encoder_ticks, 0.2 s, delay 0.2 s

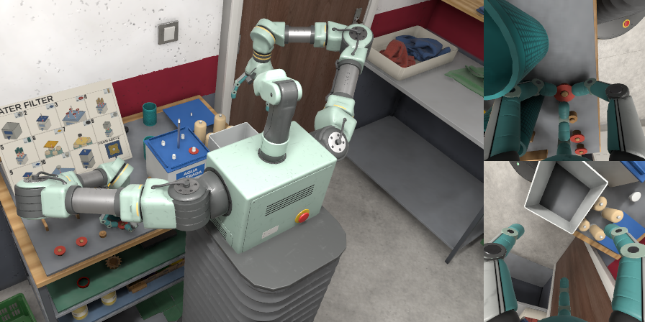R joints 130 50 -123 109 -97 98 -161, 449 -288 1113, 0 0 -100, 100 1 0, 134, tips 0 -75 146, 65 37 147, -65 37 147. L joints 80 54 -112 123 -136 81 -111, 370 258 825, 0 0 -100, -96 -29 0, 27, tips 0 21 134, 18 -11 133, -18 -11 134. Torso joints 406. Base. Camera -574 601 2065, 56 -47 -68, -56 -82 11
3525,2621,647,3292,940,3161,222,134,0,-75,146,65,37,147,-65,37,147,2954,2661,771,3445,496,2970,780,27,0,21,134,18,-11,133,-18,-11,134,406,0,0,2048

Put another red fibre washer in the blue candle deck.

3525,2622,647,3292,940,3161,222,134,0,-75,147,65,37,147,-65,37,147,2976,2668,775,3462,510,2988,774,12,0,18,130,12,-8,129,-12,-7,129,406,0,0,2048
